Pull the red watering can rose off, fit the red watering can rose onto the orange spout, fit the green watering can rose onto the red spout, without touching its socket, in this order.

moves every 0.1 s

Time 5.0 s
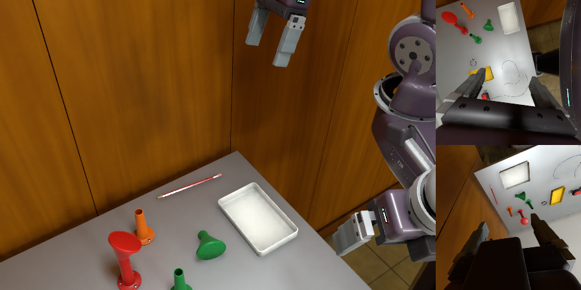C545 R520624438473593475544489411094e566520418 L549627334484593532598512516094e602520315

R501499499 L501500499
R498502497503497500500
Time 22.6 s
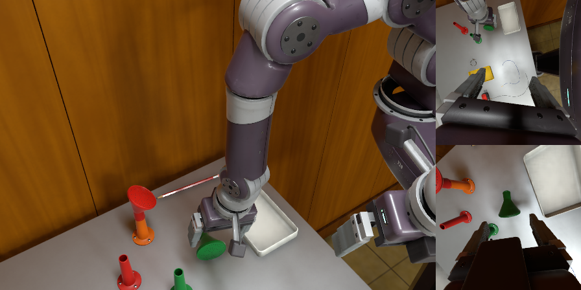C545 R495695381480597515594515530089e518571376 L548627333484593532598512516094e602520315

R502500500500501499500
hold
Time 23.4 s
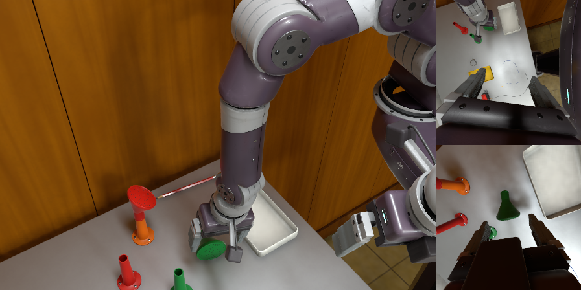C545 R495701382481597515594514530086e515577376 L549627333484593532598512516094e602520315

R497522503
R496521503
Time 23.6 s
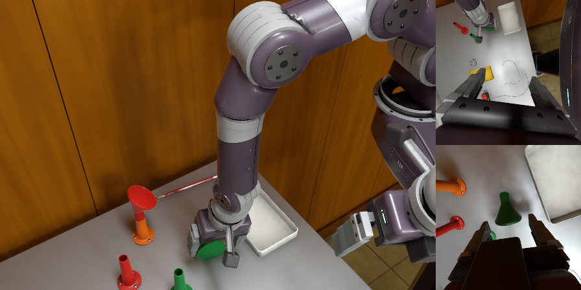C545 R494707382482597515595513530085e514582376 L548627333484593532598512516094e602520315

R497519502
R498515502
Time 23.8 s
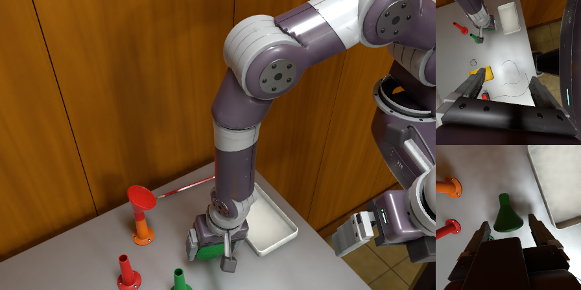C545 R493711383482597515595513530085e513587377 L549627333484593532598512516094e602520315

R499508501
hold
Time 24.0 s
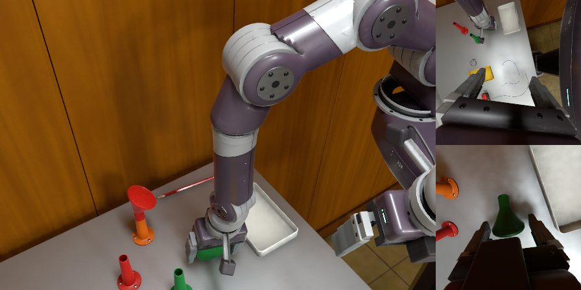C545 R492714383482597515595513530085e513589377 L549627333484593532598512516094e602520315

hold
R501498500500500500460
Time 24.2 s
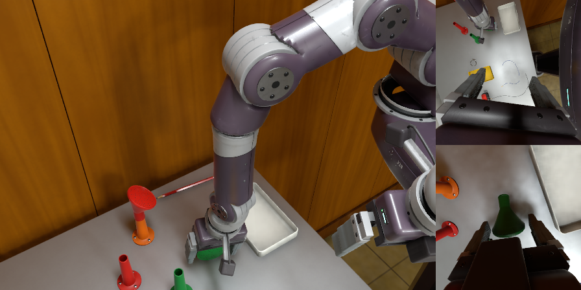C545 R492714383481597515595513530085e513589377 L549627333484593532598512516094e602520315

R501499500500500500460
R501499500500500500460
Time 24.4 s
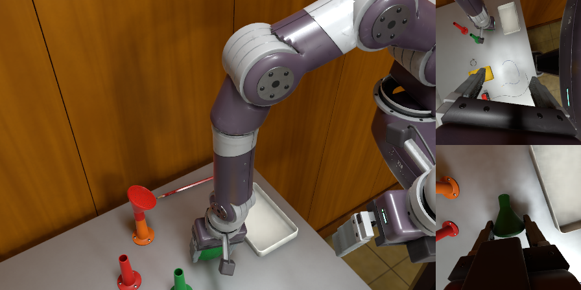C545 R492713383482597515595513530064e513589377 L549627333484593532598512516094e602520315

R501499500500500500490
R501500500500500500490
R501499500500500500490
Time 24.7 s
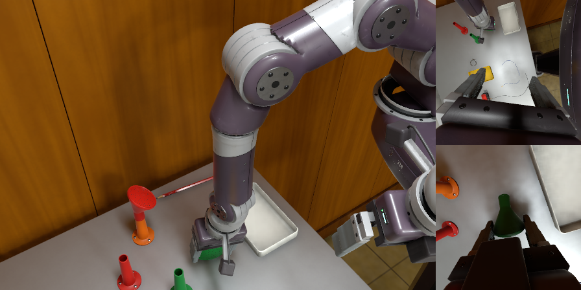C545 R492714383482597515595513530064e513589377 L549627333484593532598512516094e602520315

hold
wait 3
R501489500498503501500
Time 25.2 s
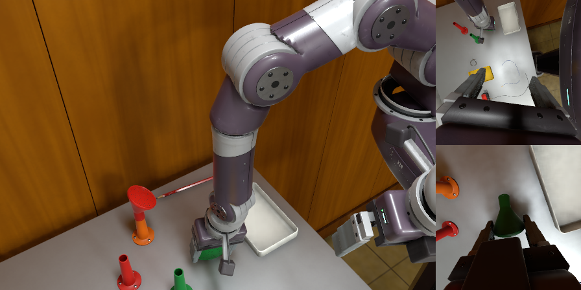C545 R492714383482597515595513530063e512589377 L549627333484593532598512516094e602520315

R499478499496507503500
R494470497492514506500
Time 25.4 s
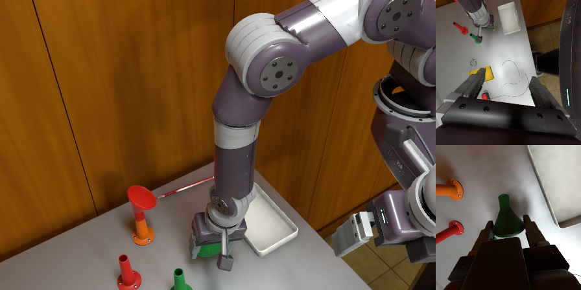C545 R492709383480597513596516524063e514585379 L548627333484593532598511516094e602520315

R490466496489521507500
R487466495488524508500
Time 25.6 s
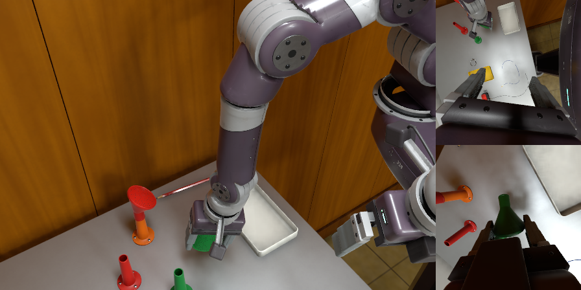C545 R489701382476597508597523508063e519578382 L549627333484593532598511516094e602520315

R485469494488524509500
R483471494487525509500
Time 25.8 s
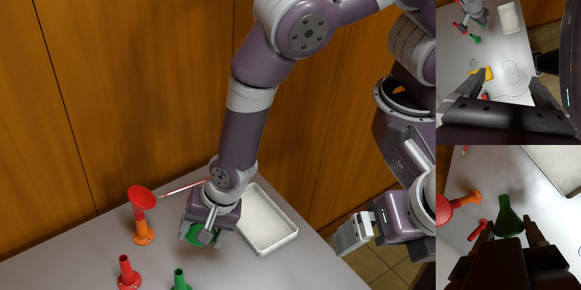C545 R486694381471596504595530487063e524574384 L549627334484593532598511516094e601520315

R482472494487525509500
R480475494488524509500
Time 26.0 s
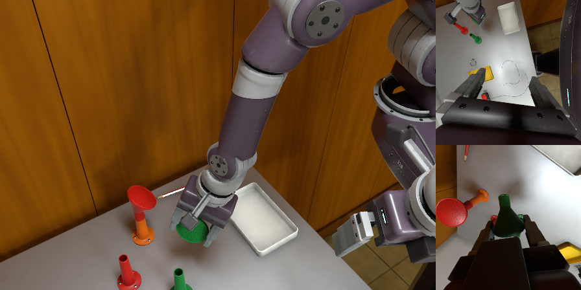C545 R482688379465594500588533466063e529571386 L549627333484593532598511516094e601520315

R479479493488524509500
R478482493487524509500
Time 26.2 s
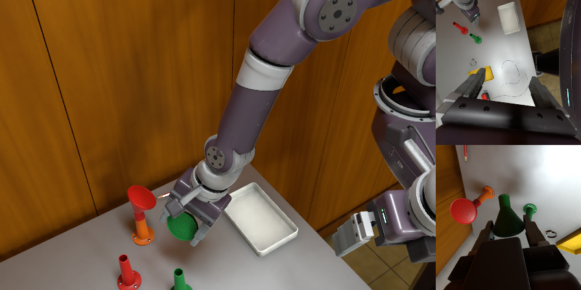C545 R477684378459591499577535447063e532570387 L549627333484593532598511516094e601520315

R476484493487524510500
R476487493488524510500
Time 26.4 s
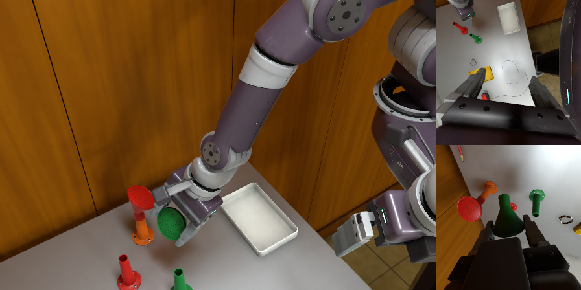C545 R472680376452588498563533430063e535571388 L549627333484593532598511516094e601520315

R475490493488525510500
R474493493488524509500e497510494
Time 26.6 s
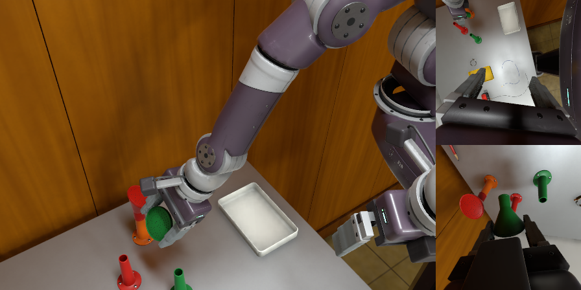C545 R466678375446584500546530416063e535573387 L549627333484593532598512516094e601520315

R473494493487524509500e492510492
R472494493488524510500e494514492 Le502500500
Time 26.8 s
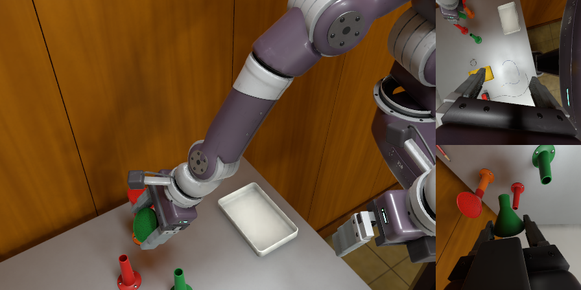C545 R460677373441580502528523407063e533575385 L549627333484594532598512516094e602520315

R472495493488525510500e494517491 Le500499500
R474497493488524510500e492518490 Le499498500
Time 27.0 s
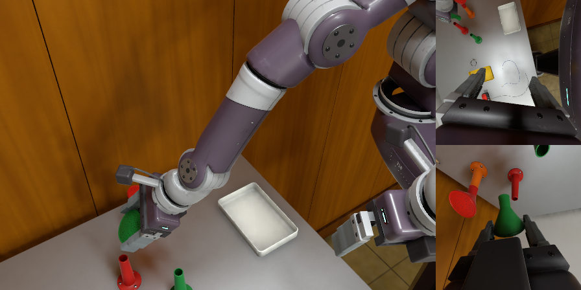C545 R453676372436576507508515401063e532579383 L548627333484593532598512516094e602520315

R476500494488523509500
R484507496491518507500
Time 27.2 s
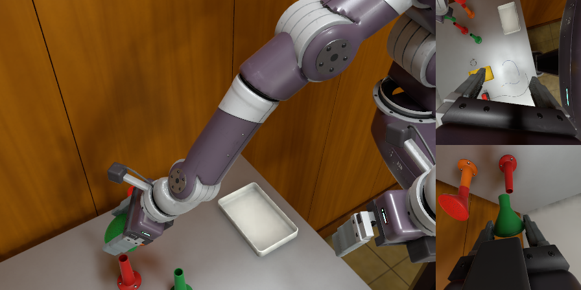C545 R447676370433573511489506401063e530583381 L549627333484594532598512516094e602520315

R492512498495511505500
R498508499498505503500
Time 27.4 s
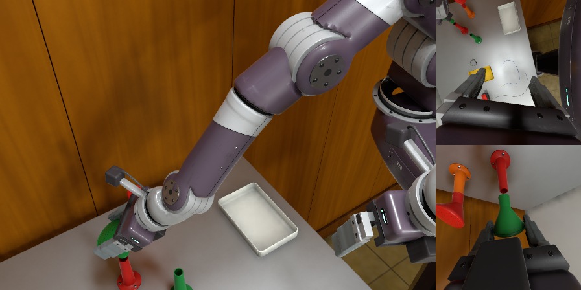C545 R445679370431571515480500402064e529588379 L548627333484593532598512516094e602520315

R501502500
hold
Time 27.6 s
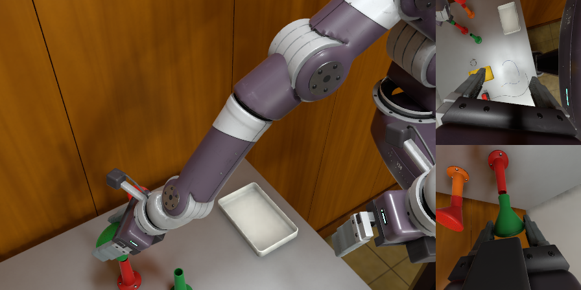C545 R445680370431570515478500402064e529589379 L549627333484593532598512516094e602520315

hold
R501500500
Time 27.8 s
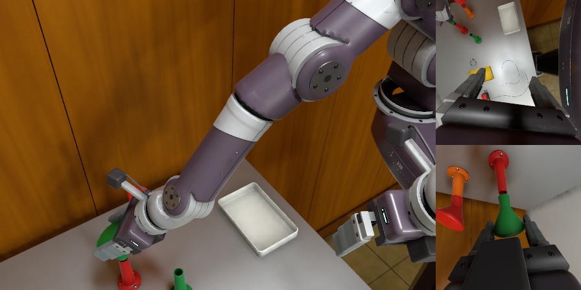C545 R445680370431570515478500402064e529589379 L549627333484593532598512516094e602520315

R501502501
R501504501
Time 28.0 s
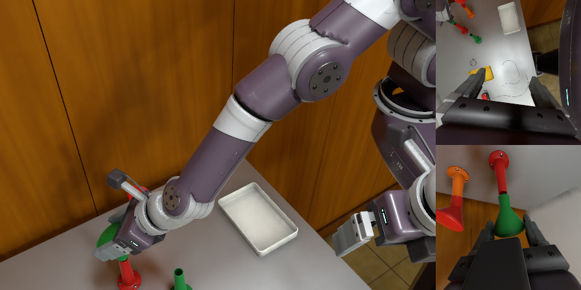C545 R445680370431570515478500402064e529589379 L549627333484593532598512516094e602520315

R501505501499500500500
R501504501
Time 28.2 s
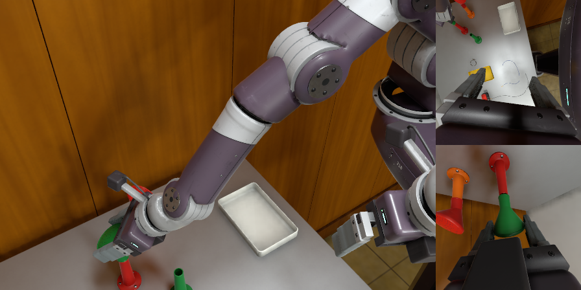C545 R445682370431571515478499402064e528590379 L549627333484593532598512516094e602520315

R502504500
R502503500
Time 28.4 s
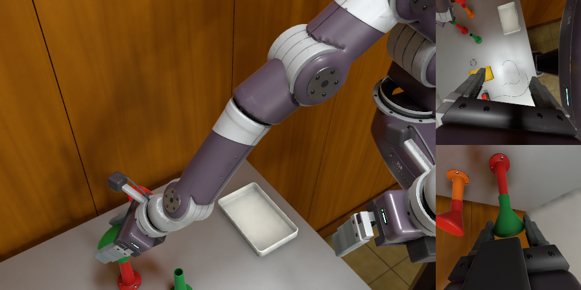C545 R445683370431571515478499402064e528591380 L549627333484593532598512516094e602520315

R501504500
R501504500
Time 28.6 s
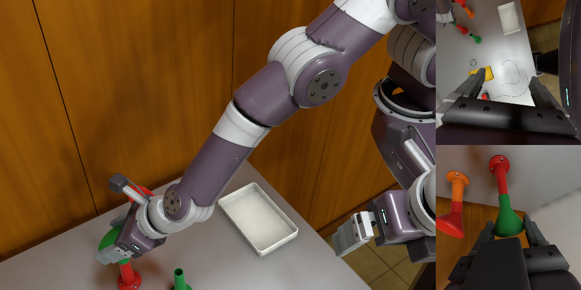C545 R445684370431571515478499402064e528592379 L549627333484593532598512516094e602520315

R501505500
R501506500
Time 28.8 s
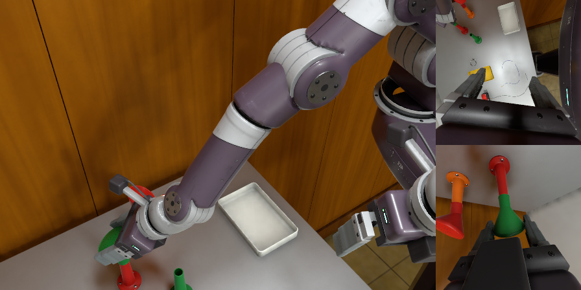C545 R445684370431570515478499402064e528593379 L549627333484593532598512516094e602520315

R502508501
R503507501
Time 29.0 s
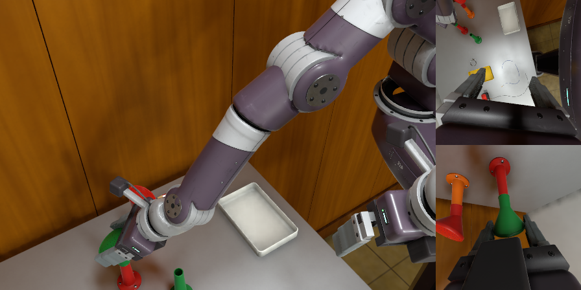C545 R445686370430570515478499402064e528594379 L549627333484593532598512516094e602520315

R504507501
R504509501
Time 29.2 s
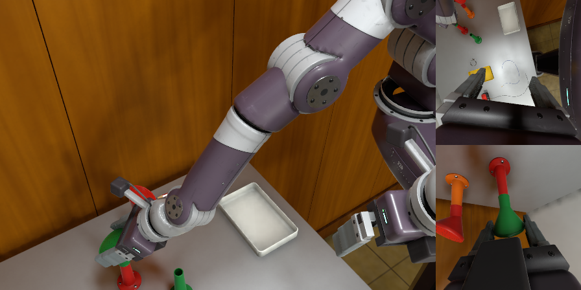C545 R445686370430570515478499402064e528595379 L549627333484593532598512516094e601520315

R505510501
R505512501
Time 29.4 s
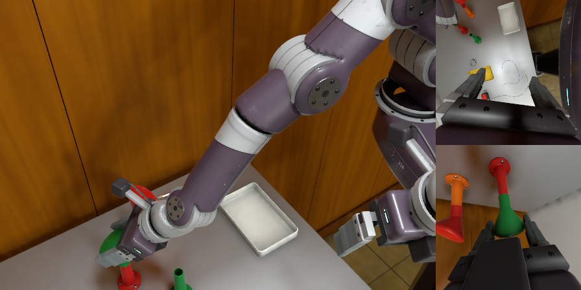C545 R445686370429569515478499402064e529595379 L549627333484593532598512516094e601520315

R506514501
R506514501
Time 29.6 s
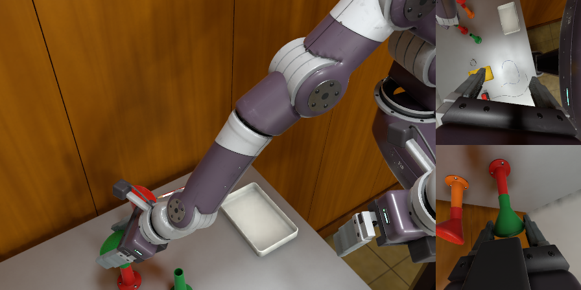C545 R445687370429569515478499402064e529596379 L549627333484593532598512516094e601520315

R507515501
R508517501
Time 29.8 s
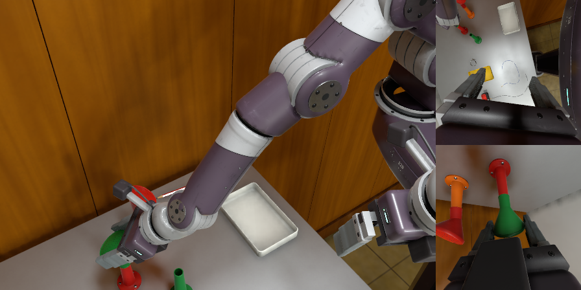C545 R445687370429568515478499402064e529597379 L549627334484593532598512516094e601520315

R508519501
R499501500500500500500
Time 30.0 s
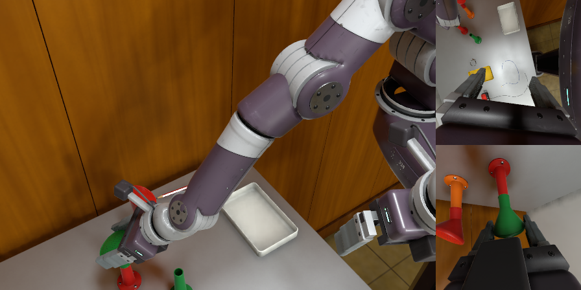C545 R445687370428568515478499402064e529597379 L549627334484593532598512516094e601520315

hold
hold
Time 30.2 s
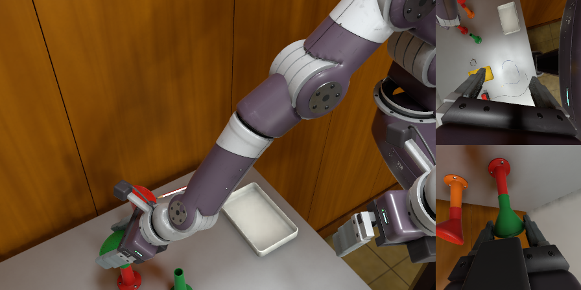C545 R445687370428568515478499402064e529597379 L549627333484593532598512516094e602520315

R500500500
hold
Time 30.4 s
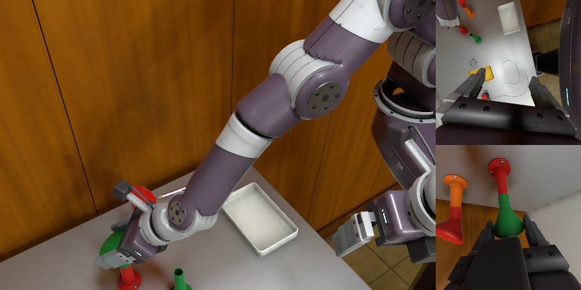C545 R445687370428568515478499402064e529597379 L549627333484593532598512516094e602520315

hold
R500497500
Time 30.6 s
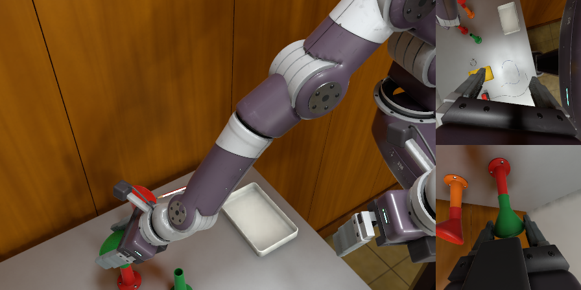C545 R445687370428568515478499402064e529597379 L549627333484593532598512516094e602520315

R500495500
hold
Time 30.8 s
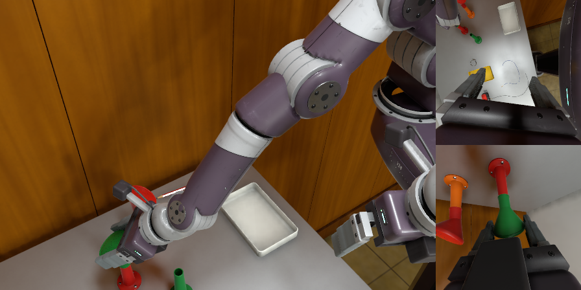C545 R445687370429568515478499402064e529596379 L548627333484593532598511516094e602520315

hold
R502498500
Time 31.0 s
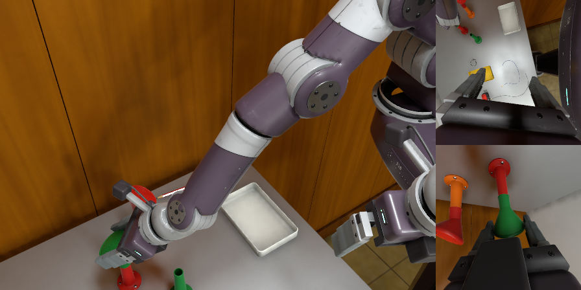C545 R445687370429569515478499402064e529596379 L548627333484593532598511516094e602520315

hold
hold
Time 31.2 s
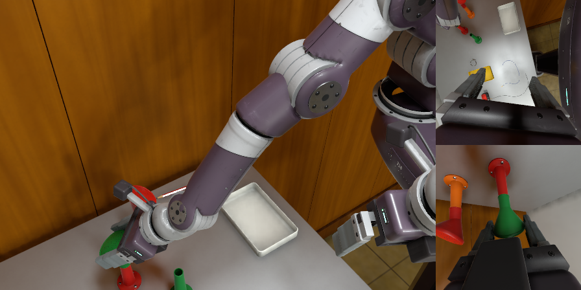C545 R445687370428568515478499402064e529596379 L549627333484593532598512516094e602520315

L501500500
R501499500
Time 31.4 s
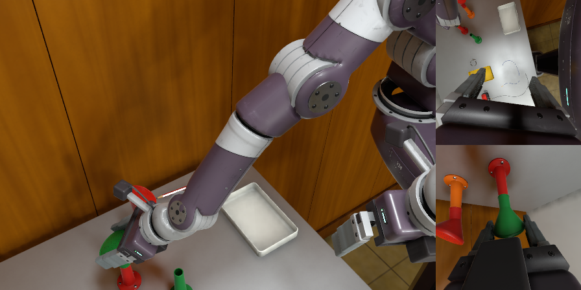C545 R445687370428568515478499402064e529596379 L548627333484593532598511516094e602520315

hold
hold
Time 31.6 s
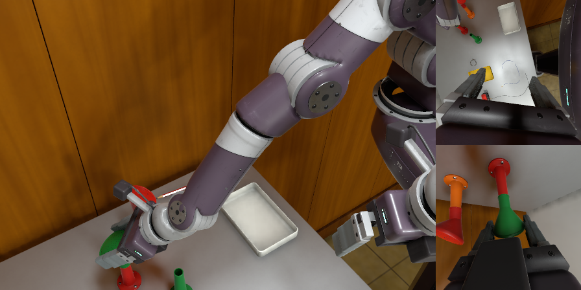C545 R445687370428568515478499402064e529597379 L549627333484593532598512516094e602520315

hold
R501499500500500500518
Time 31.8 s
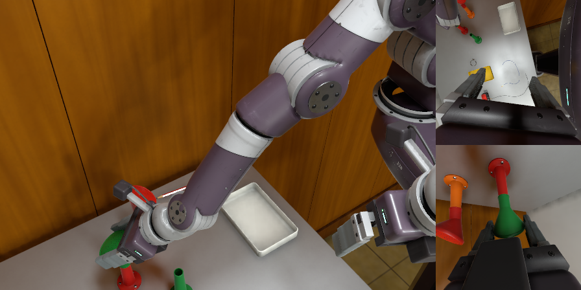C545 R445687370428568515478499402064e529596379 L549627333484593532598512516094e602520315

hold
hold
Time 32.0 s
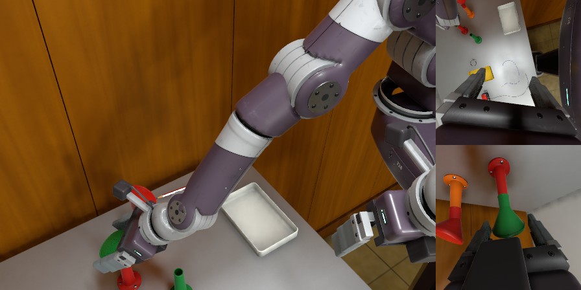C545 R445687370428568515478499402081e529596379 L548627333484593532598511516094e602520315

hold
hold
R505494500
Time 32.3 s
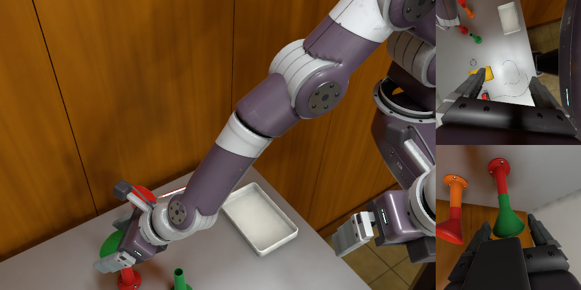C545 R445687370428568515478499402082e529596379 L549627333484593532598512516094e602520315

R509487498500500500506
R516481497
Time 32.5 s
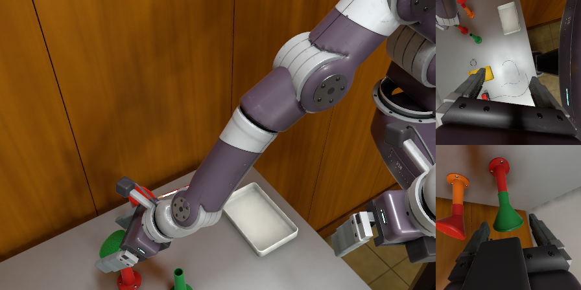C545 R447683369428568515478499402088e531594379 L548627333484593532598511516094e602520315

R523476497500501500500e512472497 Le500501500
R529472497500505500500e510464492 Le500502500
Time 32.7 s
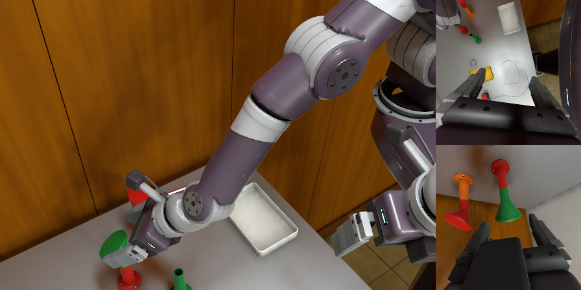C545 R453678369428568516477498403088e534588379 L548627333484593532598511516094e602520315

R532470499500511499500e511463489 Le500502500
R532469501501516499500e512466488 Le500502500
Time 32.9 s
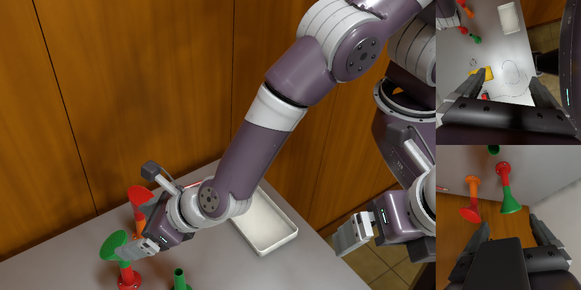C545 R460671368430568522468498405088e537579377 L549627333484593532598511516094e602520315

R530471504501519500503
R527476504501518500500
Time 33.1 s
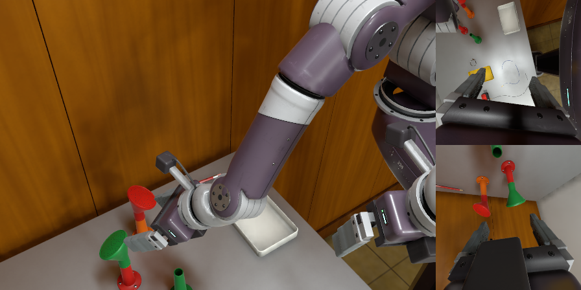C545 R466665369434568532455498411091e540573375 L549627333484593532598511516094e602521315

R521482504501514499500
R513489503501509499500
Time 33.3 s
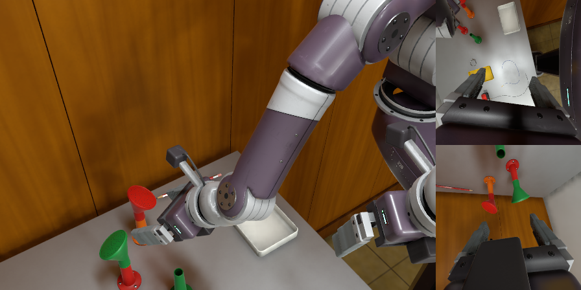C545 R470662370437568537448499415091e541569373 L549627333484593532598511516094e602521315

hold
hold
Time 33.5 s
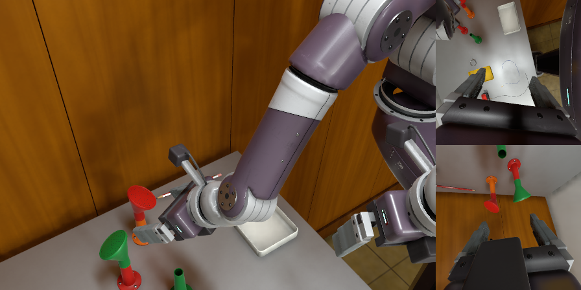C545 R470661370438568539446499416091e542569373 L549627333484593532598512516094e602521315

hold
hold
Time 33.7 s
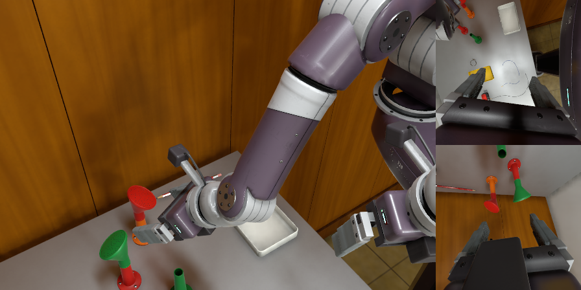C545 R470661370438568539446499416091e542569373 L549627333484593532598512516094e602521315

hold
hold
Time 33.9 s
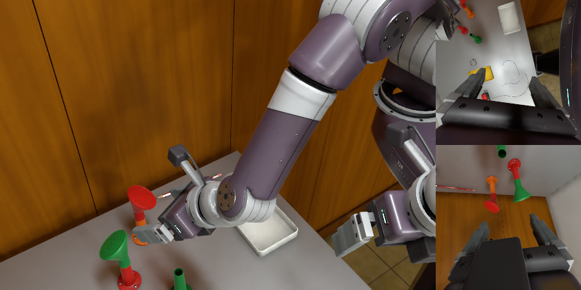C545 R470661370438568539446499416091e542569373 L549627333484593532598512516094e602521315

hold
hold
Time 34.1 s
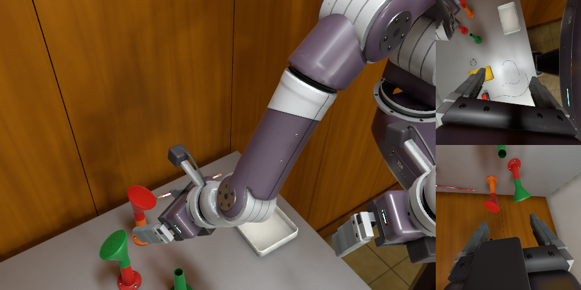C545 R470661370438568539446499416091e541569373 L549627333484593532598512516094e602521315

hold
hold
